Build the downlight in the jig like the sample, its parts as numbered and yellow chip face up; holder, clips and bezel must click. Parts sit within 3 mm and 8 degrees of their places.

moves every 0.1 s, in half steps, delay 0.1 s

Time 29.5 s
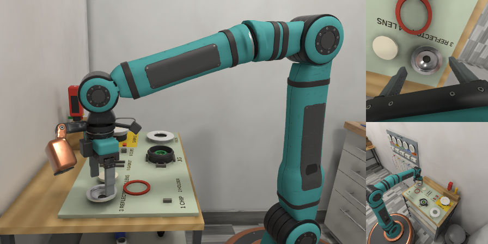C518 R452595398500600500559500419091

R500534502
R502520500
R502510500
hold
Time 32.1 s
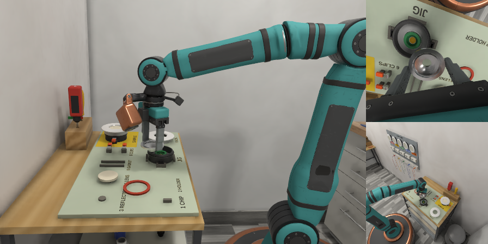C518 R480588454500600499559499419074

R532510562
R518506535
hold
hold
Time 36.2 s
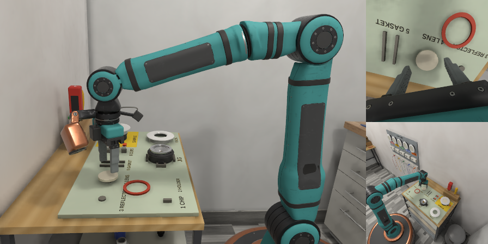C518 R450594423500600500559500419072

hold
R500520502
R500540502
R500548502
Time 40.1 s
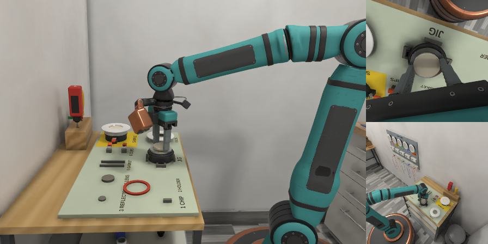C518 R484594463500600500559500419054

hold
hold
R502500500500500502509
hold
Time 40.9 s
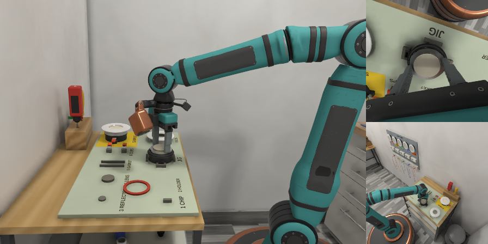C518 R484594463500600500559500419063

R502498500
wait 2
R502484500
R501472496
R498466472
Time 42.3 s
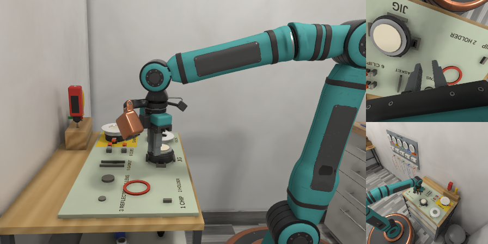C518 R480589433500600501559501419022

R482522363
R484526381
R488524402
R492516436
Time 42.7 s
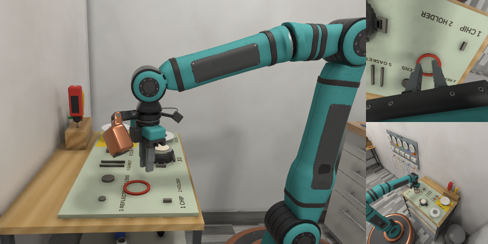C518 R477592413500600501559501419022

R496508466
hold
hold
hold
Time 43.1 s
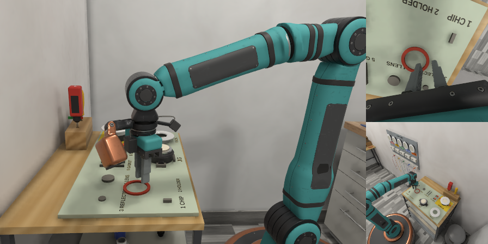C518 R476594407500600500559500419022

hold
R502528502
R502554502
R502564502
R502552500
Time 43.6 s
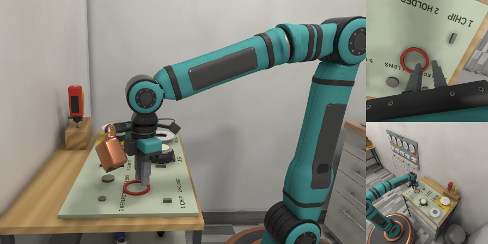C518 R476599407500600500559500419022

hold
hold
hold
R502500502500500500486
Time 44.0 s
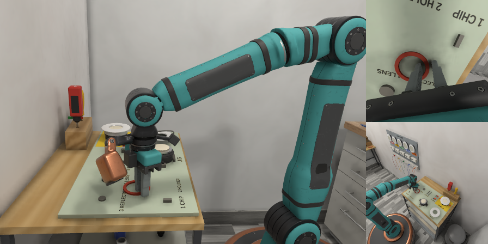C518 R476604407500600500559500419022

hold
hold
hold
hold
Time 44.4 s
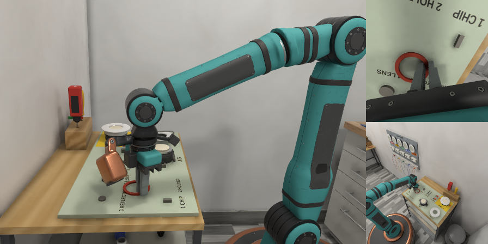C518 R476604407500600500559500419009

hold
R502466502
R503438505
R511426530
R518434562
R528448598
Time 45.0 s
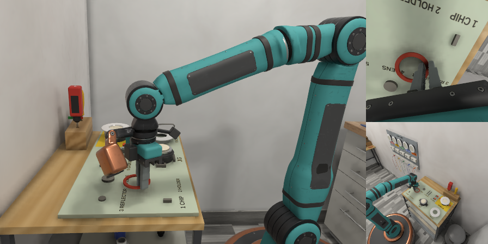C518 R477596409500600500559500419009

R534456626
R540464641
R541472649
R544482652
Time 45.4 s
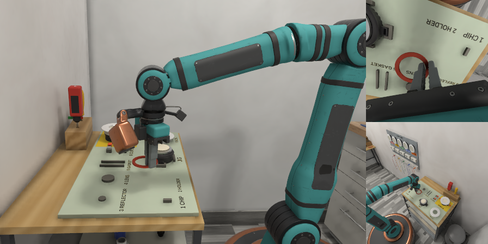C518 R481590427500600499559500419009

R542490651
R538498635
R531504610
R522506573
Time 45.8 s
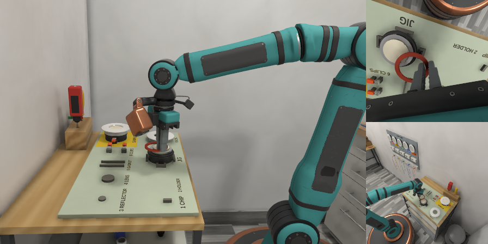C518 R487588449500600499559499419009

hold
hold
hold
hold
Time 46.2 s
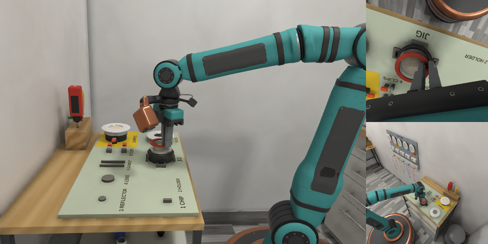C518 R489589456500600500559500419009

hold
R502508500
R502518502
R500522502
R500518500
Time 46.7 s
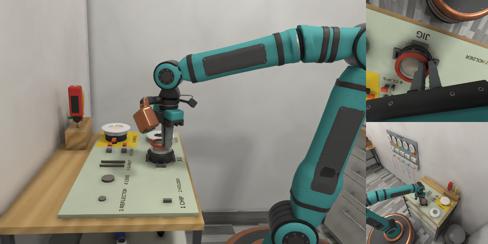C518 R489591456500600500559500419009

hold
R502504500
hold
hold
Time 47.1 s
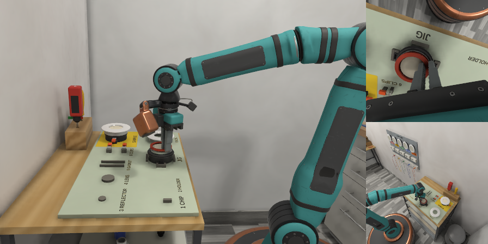C518 R489593456500600500559500419009

hold
R502498500500500500506
hold
hold
hold
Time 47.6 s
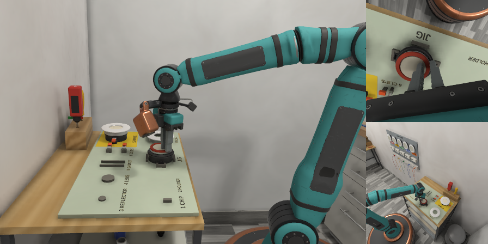C518 R489593456500600500559500419015

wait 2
R502490500
R498482500500498500500
R475476508500488502500
R449476518500474500500
R416478527500456500500
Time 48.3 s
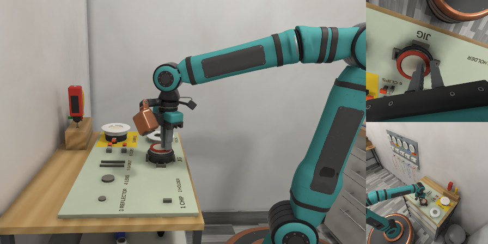C518 R487591457500600500561500421015

R393482536500440500513
R380486539500430500500
R374492542500424500500
R372500543500422500500
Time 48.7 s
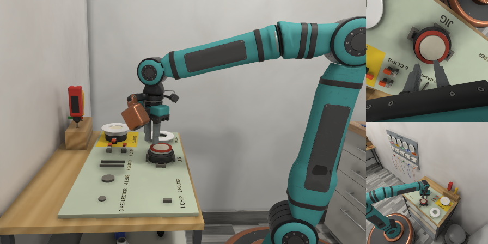C518 R471588462500600500582500443028

R372506543500422502500
R372514543500422502500
R376518540500424502500
R391522535500434500500
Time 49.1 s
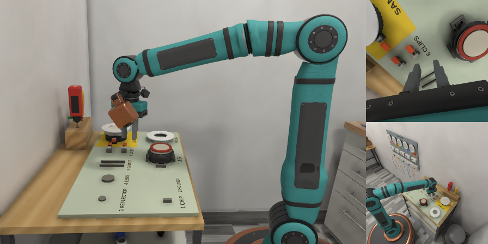C518 R452589468500600500598500481028

R412520528500448500500
R445514518500468500500
hold
hold
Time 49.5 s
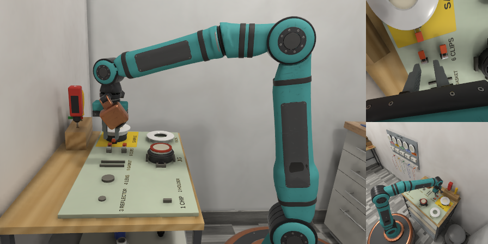C518 R438592473500600500600500508028

hold
hold
R502518500500498500500
R502534500
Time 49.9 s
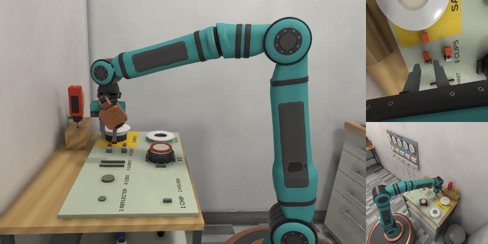C518 R437593473500600500600500510028

R504544499
R502540500500498502500
R503526497
hold
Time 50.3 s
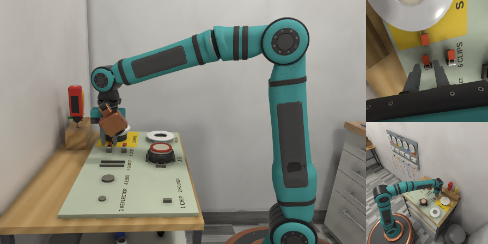C518 R438600473500600500599500511028

hold
R502500500500500500472
hold
hold
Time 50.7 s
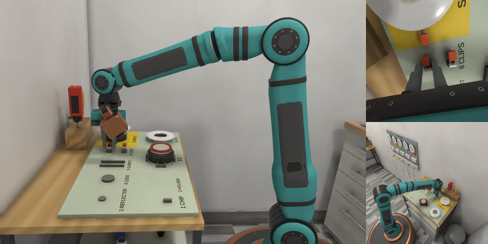C518 R438600473500600500599500511013

hold
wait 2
R502470500
R506444501
R531434503
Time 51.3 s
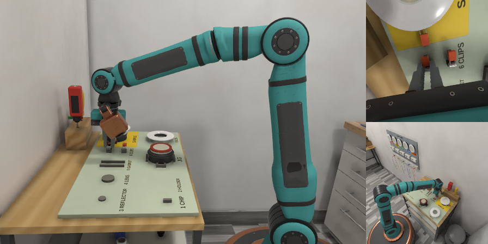C518 R438598473500600500599500511013

R565444506
R603464510
R630472512
R647478514
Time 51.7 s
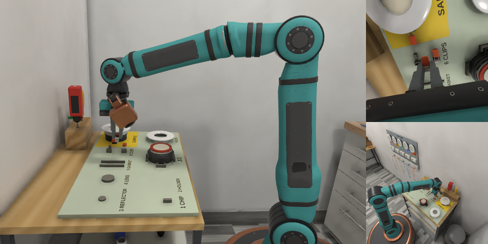C518 R450590474499600500599501511013

R653480513
R655484515
R649492514
R615510511
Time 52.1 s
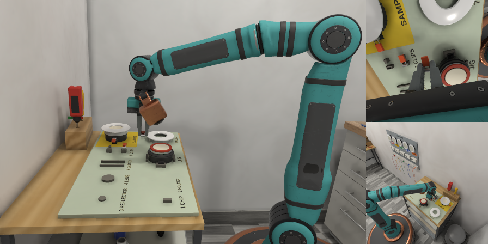C518 R473588477499600500599501511013

R577530505
R540532503
hold
hold
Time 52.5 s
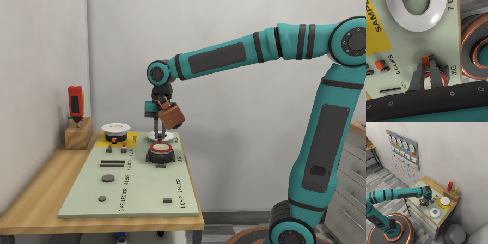C518 R482592478500600500599500511013

hold
hold
hold
R500514498
R500528498
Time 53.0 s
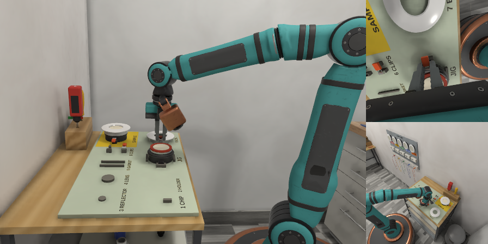C518 R482593478500600500599500511013

R502534498
R502530498
R502522498
R502518500
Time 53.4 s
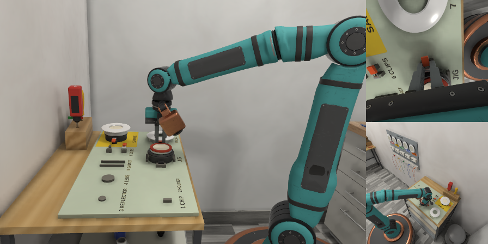C518 R482598477500600500599500511013

R502518500
R502518500
R502518500
R502518500
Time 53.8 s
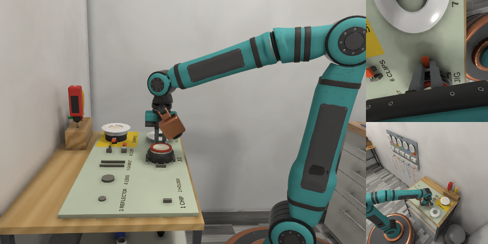C518 R482600477500600500599500511013

R502520500
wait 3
R502508500
R502500500
R502498500
R502498500500500500510
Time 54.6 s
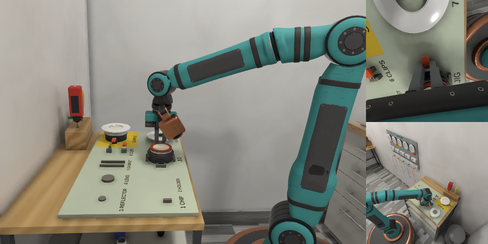C518 R482600477500600500599500511013

hold
hold
hold
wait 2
R500460500
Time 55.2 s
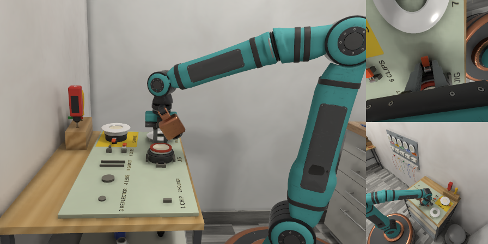C518 R482600477500600500599500511023

R496430499
R475424497
R448444495
R414472492
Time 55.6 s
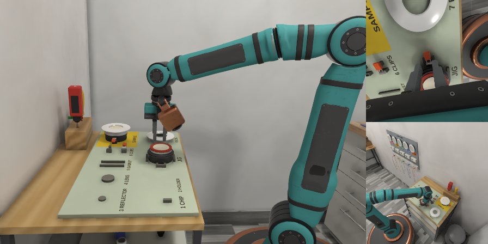C518 R480591477500600500599500511023

R392488491502500500505
R379500492
R379508490
R392514491
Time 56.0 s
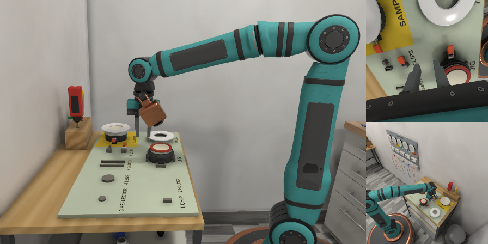C518 R462590476500600500599500511028

R412518493
R443512494
R471506498
hold
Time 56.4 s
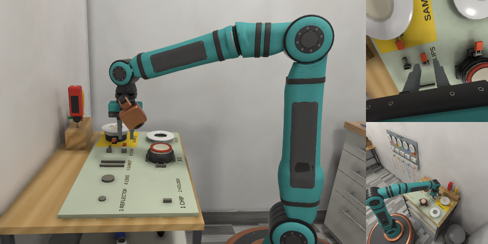C518 R451593475500600501599500511028

hold
hold
R501516496
R500534492498500500500
R500544492
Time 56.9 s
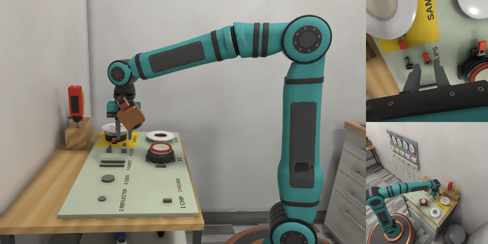C518 R450594475500600501599500511028

R501540494
R502528498
hold
R502504500
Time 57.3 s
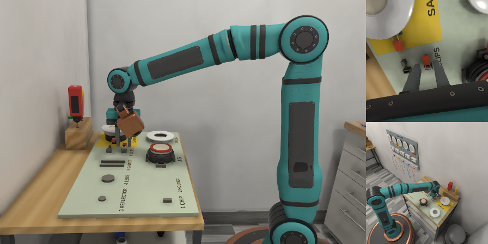C518 R450600474500600500599500511028

R502500500500500500472
hold
hold
hold
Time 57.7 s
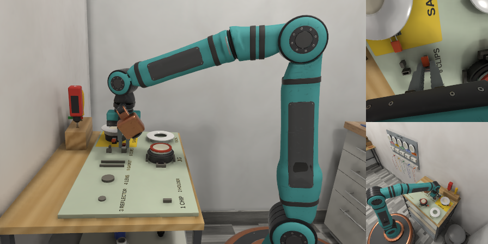C518 R450600474500600500599500511013

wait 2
R502470500
R503446497500504500500
R512438491500520502500
R525452482500542502500
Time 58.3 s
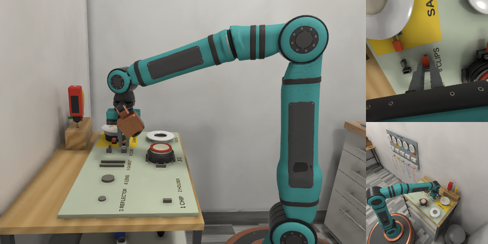C518 R450596474500600500599500510013

R539468471500574500500
R547476465500600500500
R551478460500618500500
R554478459500626500500
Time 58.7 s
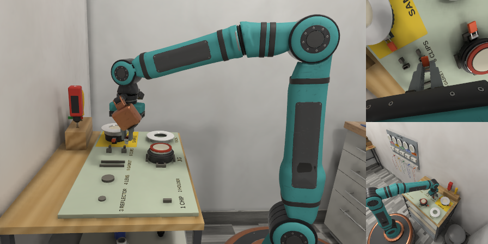C518 R456591470500600500596500472013

R554480459500630500500
R556482459500632500500
R556486459500632500500
R556490457500632500500
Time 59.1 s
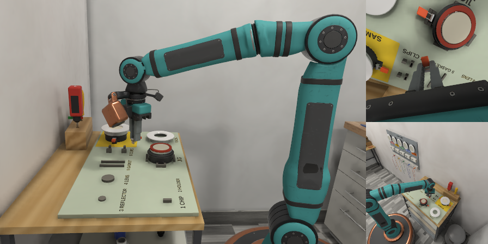C518 R464588464500600500557500418013

R558496456500632500500
R558496456500632502500
R558498456500634502500
R558496456500634502500
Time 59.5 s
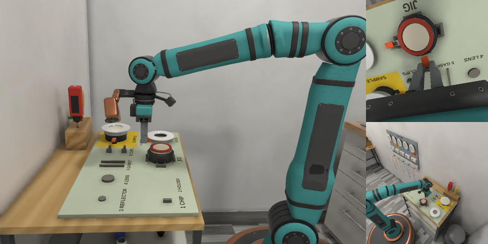C518 R472588457500600500491500400013

R558498456500632500500
R556498457500632500500
R551506462500632500500
R544512468500630500500
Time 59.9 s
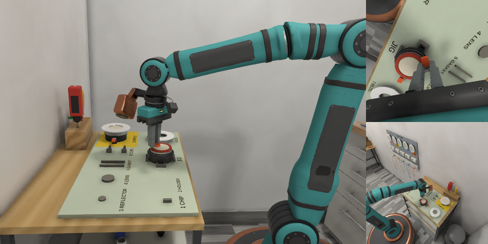C518 R481588451500600500428500430013

R532522477500612500500
R518526488500588500500
R509522494500554500500
hold
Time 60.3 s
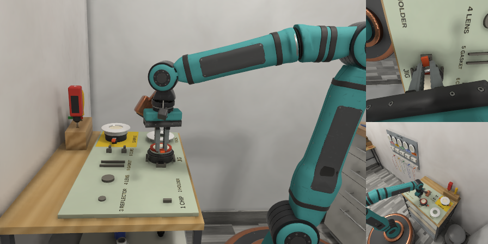C518 R486591447500600500402500481013

R502504500
R502500500500504500500
hold
hold
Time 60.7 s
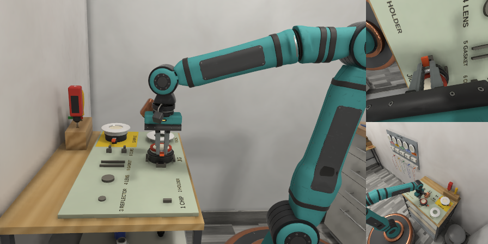C518 R486592447500600500401500489013

hold
R502514500
R502530500
R502536500
R502532500
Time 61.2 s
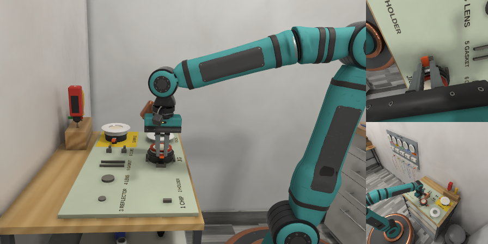C518 R486596447500600500401500489013

R502524500
R502518500
R502518500
R502516500
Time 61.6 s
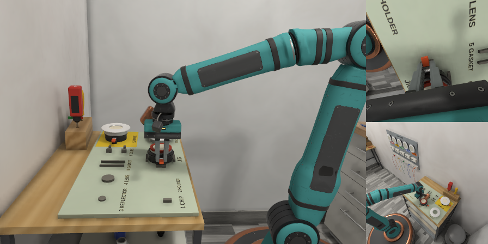C518 R486600447500600500401500489013

R502518500
R502520500
hold
R502518500
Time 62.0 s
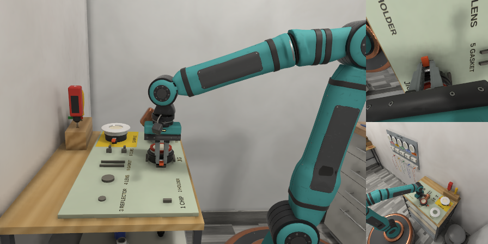C518 R486600447500600501401500489013

hold
hold
R502508500
R502500500
R502498500
R502498500498500500510
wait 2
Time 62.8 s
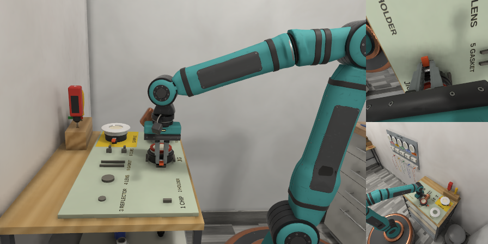C518 R486600447500600500401500489023

hold
hold
hold
R502460500
R501430506
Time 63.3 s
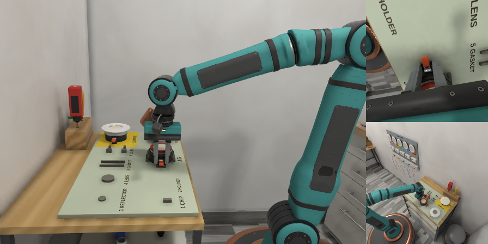C518 R486600447500600500401500489023

R494422530
R485440563
R475462600
R469476626502500500521
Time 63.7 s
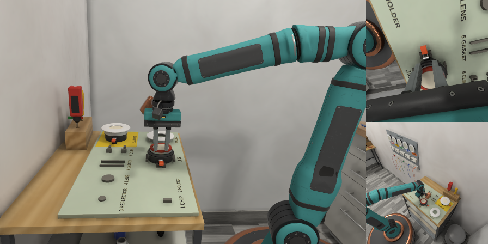C518 R484590454500600499401500489023

R466484643502500500500
R466492649
R464500651
R464508651
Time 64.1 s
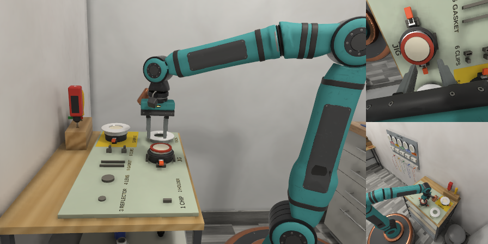C518 R478588476500600499401500489044

R464516651
R465524647
R470528630
R475526606
